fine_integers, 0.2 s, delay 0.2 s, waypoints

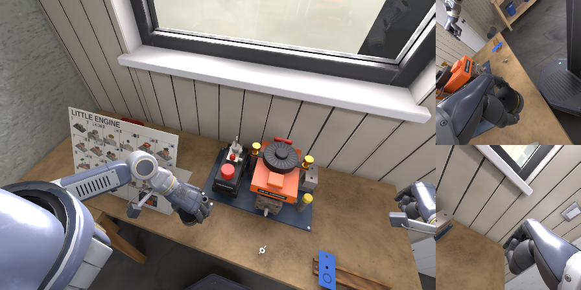R 483 -364 188, 41 -6 -91, 91 -10 41, 0, tips 21 44 80, 17 48 125, 6 44 74, -10 40 66, -22 38 60. L 300 183 73, 0 0 -100, -2 100 0, 51, tips 16 -13 125, 24 -80 125, 6 -78 125, -10 -42 56, -22 -41 51. Base. Camera 105 25 689, 61 21 -76, 32 -95 0
48293,-36429,18847,20813,18584,3831,0,2107,4382,8036,1718,4785,12451,605,4354,7433,-1001,4004,6582,-2191,3837,5981,29984,18340,7327,-392,31387,-1,5087,1557,-1305,12452,2363,-7955,12538,635,-7828,12495,-1041,-4236,5600,-2193,-4116,5094,0,0,0

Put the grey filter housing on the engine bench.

48308,-36534,18820,20814,18581,3833,0,2081,4412,8019,1663,4849,12498,601,4357,7490,-1004,4005,6571,-2237,3842,6071,28527,18810,1397,156,31398,1,3672,1684,-2903,12248,2292,-7021,12440,626,-7107,12334,-1063,-4258,5584,-2119,-4038,5162,11,17,-4
